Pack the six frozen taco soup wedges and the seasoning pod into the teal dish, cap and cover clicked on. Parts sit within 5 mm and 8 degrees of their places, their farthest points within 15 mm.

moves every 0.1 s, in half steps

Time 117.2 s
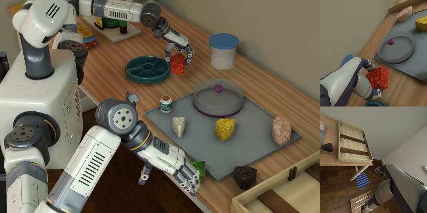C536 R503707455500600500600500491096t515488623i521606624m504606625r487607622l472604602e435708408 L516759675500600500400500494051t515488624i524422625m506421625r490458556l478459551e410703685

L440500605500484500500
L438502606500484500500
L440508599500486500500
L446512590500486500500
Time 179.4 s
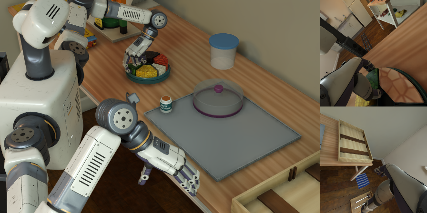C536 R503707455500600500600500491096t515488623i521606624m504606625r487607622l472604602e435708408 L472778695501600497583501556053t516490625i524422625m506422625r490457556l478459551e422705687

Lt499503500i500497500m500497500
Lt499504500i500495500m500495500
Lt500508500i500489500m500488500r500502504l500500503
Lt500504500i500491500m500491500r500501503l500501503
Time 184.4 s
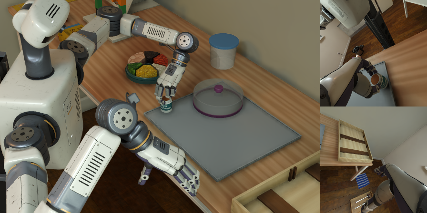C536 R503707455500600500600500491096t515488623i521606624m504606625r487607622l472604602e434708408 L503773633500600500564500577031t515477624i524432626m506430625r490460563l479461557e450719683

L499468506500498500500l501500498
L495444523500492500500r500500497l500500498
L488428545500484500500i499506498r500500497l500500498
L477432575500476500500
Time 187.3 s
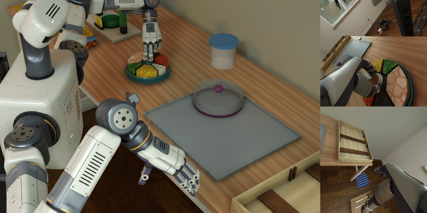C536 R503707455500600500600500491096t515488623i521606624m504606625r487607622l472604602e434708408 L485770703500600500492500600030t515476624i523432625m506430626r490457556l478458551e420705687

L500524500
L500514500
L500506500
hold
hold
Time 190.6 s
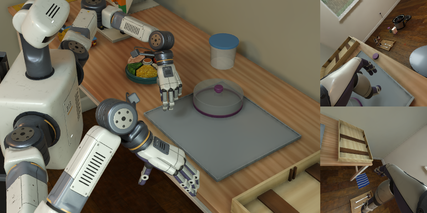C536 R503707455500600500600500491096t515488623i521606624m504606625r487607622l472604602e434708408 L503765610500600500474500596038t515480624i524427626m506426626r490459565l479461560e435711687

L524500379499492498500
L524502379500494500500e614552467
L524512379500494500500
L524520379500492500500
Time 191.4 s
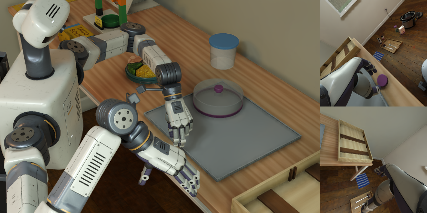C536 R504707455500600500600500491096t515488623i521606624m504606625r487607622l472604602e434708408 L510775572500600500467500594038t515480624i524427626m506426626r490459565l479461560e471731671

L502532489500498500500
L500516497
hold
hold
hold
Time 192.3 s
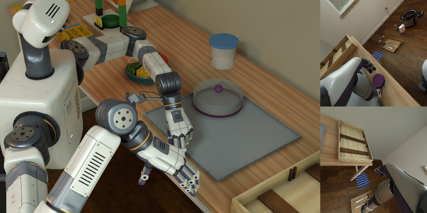C536 R503707455500600500600500491096t515488623i521606624m504606625r487607622l472604602e434708408 L510783572500600500466500594057t515489624i524417626m506417626r490459565l479461560e472734670

L500530500
L500520500
L500510500
hold
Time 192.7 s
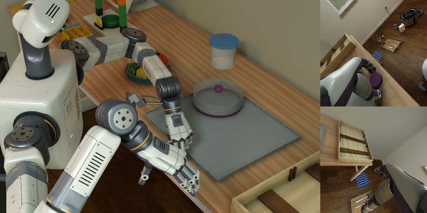C536 R503707455500600500600500491096t515488623i521606624m504606625r487607622l472604602e434708408 L510786572500600500466500594058t515490624i524417625m506417626r490459565l479461560e471736670

hold
L500500500500502500500t500494500i500505500m500505500
hold
Li500505500m500506500
Lt500496500i500505500m500506500
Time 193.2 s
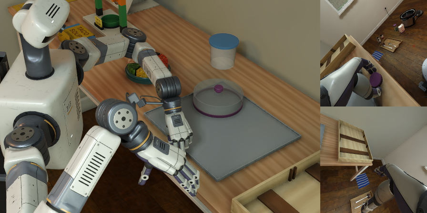C536 R503707455500600500600500491096t515488623i521606624m504606625r487607622l472604602e434708408 L510786572500600500467500594047t515484624i524422626m506423626r490459565l479461560e471736670

Lt500496500i500505500m500506500
Lt500496500i500505500m500506500
Lt500496500i500505500m500506500
Lt500501500i500506500m500501500
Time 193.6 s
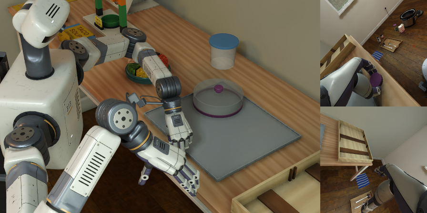C536 R503707455500600500600500491096t515488623i521606624m504606625r487607622l472604602e434708408 L510786572500600500467500594039t515482625i524428626m506428626r490459565l479461560e471736670

Lt500496500i500502500m500503499
Lt501486498i499505499m500506498r500500498l500500498
Lt502477495i499508498m500510497r500500497
Lt502475494i499510497m500511496l501500497
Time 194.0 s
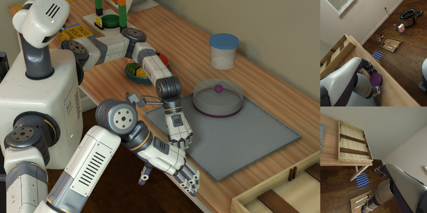C536 R503707455500600500600500491096t515488623i521606624m504606625r487607622l472604602e434708408 L510786572500600500467500594036t515480624i524428626m506429626r490459563l478461558e471736670

L500498500t502475494i499513497m500513496r500500497
L500482500r500500497l501499498
L500460503l501500498
L497430517r500500497l500500498
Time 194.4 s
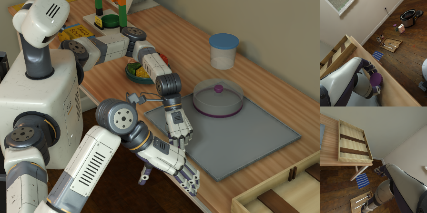C536 R503707455500600500600500491096t515488623i521606624m504606625r487607622l472604602e434708408 L510782572500600500467500594035t515480625i524429626m506430626r490459560l479460555e471735670

L492410533
L487406561r500499497l500500498
L482420584
L478444607
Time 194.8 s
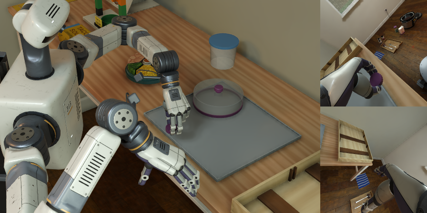C536 R503707455500600500600500491096t515488623i521606624m504606625r487607622l472604602e434708408 L508766584500600500467500594035t515480625i524429626m506430626r490459557l479461553e464726677

L476462618r499499499l500499499
L475480623
L476490625
L475498626r500499499l500499499
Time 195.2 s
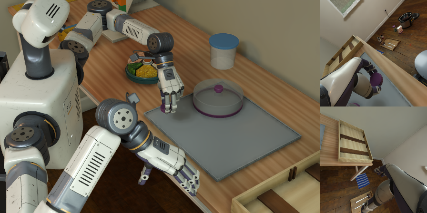C536 R503707455500600500600500491096t515488623i521606624m504606625r487607622l472604602e434708408 L504762607500600500467500594035t515480625i524429626m506430626r490458557l478459552e442714686

L475500626e390448512
L475502626e402452501
L476500625500500500500e412462497
L473502625e425464492
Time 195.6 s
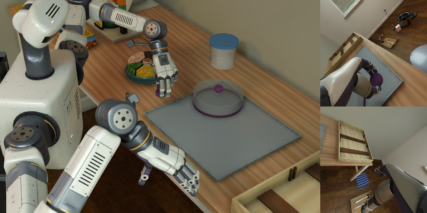C536 R503707455500600500600500491096t515488623i521606624m504606625r487607622l472604602e434708408 L499762631500600500467500594035t515480625i524429626m506430626r490457556l478459551e422705687

L475500623e433476492
L473502625
L475500626
L475500623
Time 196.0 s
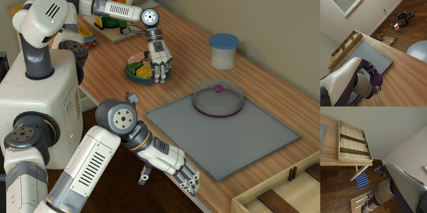C536 R503707455500600500600500491096t515488623i521606624m504606625r487607622l472604602e434708408 L495762651500600500467501594035t515480625i524429626m506430626r490457556l478459551e411701685

L475500626
L475502626
L475500623
L475500623
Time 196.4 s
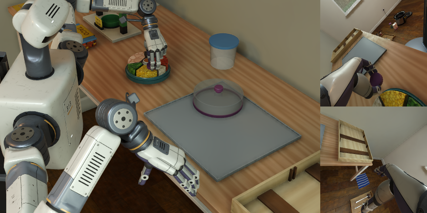C536 R503707455500600500600500491096t515488623i521606624m504606625r487607622l472604602e434708408 L490762677500600499467501594035t515480625i524429626m506430626r490457556l478459551e408700685

L475500623
L477502615
L480502603
L486500576
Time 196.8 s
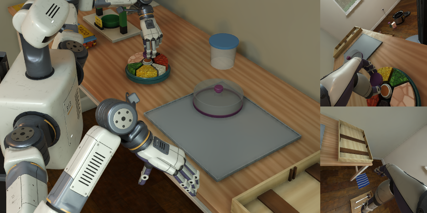C536 R503707455500600500600500491096t515488623i521606624m504606625r487607622l472604602e434708408 L485762698500600499467501594035t515480625i524429626m506430626r490457556l478459551e411702685

L490500551
L496500525
hold
hold
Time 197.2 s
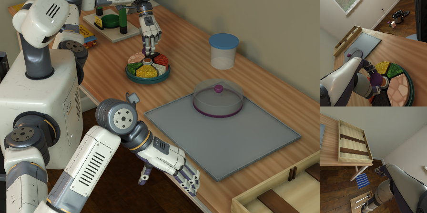C536 R503707455500600500600500491096t515488623i521606624m504606625r487607622l472604602e434708408 L485762703500600500467500594035t515480625i524429626m506430626r490457556l478459551e413702686

hold
L500514500
L500528500
L500540500
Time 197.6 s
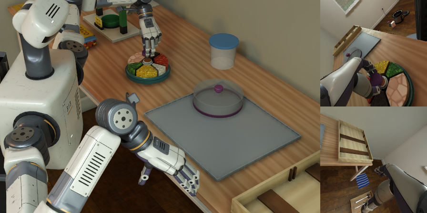C536 R503707455500600500600500491096t515488623i521606624m504606625r487607622l472604602e434708408 L485765703500600500467500594035t515480625i524429626m506430626r490457556l478459551e413703686

L502540499
L500534500
L500526500
L500518500t503475493i498513497
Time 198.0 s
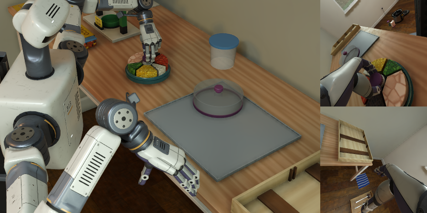C536 R503707455500600500600500491096t515488623i521606624m504606625r487607622l472604602e434708408 L485771703500600500467500594035t515480625i524429626m506430626r490457556l478459551e414704686

L500510500
L500506500
hold
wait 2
Lt501481496i498510498m500509497
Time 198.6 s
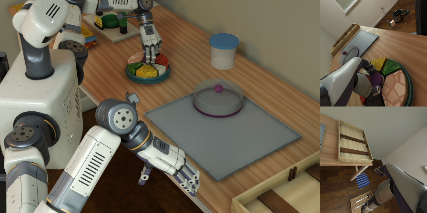C536 R503707455500600500600500491096t515488623i521606624m504606625r487607622l472604602e434708408 L485772703500600500467500594035t516480624i524429626m506430626r490457556l478459551e415704686

Lt500494499i499503499m500503499
Lt500501500i500499500m500499500
Lt500503500i500497500m500497500
Lt500504500i500495500m500495500
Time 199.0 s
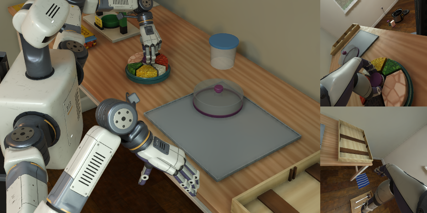C536 R503707455500600500600500491096t515488623i521606624m504606625r487607622l472604602e434708408 L485772703500600500467500594041t516483624i524426626m506427626r490457556l478459551e415704686

Lt500506500i500492500m500492500r500500503l500501501
Lt500503500i500495500r500501504l501502505
Lt499500500i500498500m500497500r500502507l500501504
L500498500r500501504l500501503
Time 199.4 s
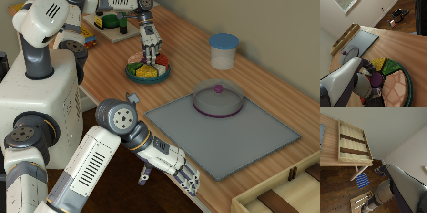C536 R503707455500600500600500491096t515488623i521606624m504606625r487607622l472604602e434708408 L485772703500600500467500594050t515486624i524421626m506420626r490459562l478460555e415704686

L500486500r500499503l500500502
L500474500r500500502
L500468503500498500500r500500502l501500502
L499474506
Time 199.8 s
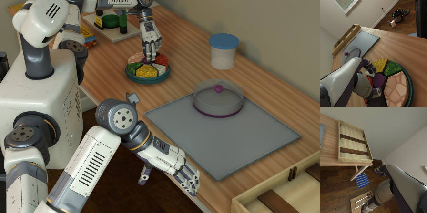C536 R503707455500600500600500491096t515488623i521606624m504606625r487607622l472604602e434708408 L485769703500600500466500594049t515485625i524421626m506421626r490459564l478461557e414703686

L499484506r500501501l500500502
Lr500501501l500500502
Lr500501501
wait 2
Lt505498500i500497500
